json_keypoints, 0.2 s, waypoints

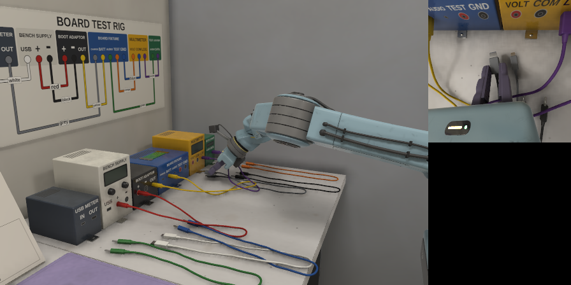R 753 -191 37, 69 17 -71, 24 -97 0, 15. Base. Camera 279 797 393, 42 -88 -24, -90 -43 0
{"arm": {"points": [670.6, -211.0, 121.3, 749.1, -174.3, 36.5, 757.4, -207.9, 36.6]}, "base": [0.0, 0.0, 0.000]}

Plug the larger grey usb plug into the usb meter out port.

{"arm": {"points": [671.0, -197.3, 156.8, 751.3, -167.6, 72.1, 756.1, -187.0, 72.2]}, "base": [0.0, 0.2, 0.000]}
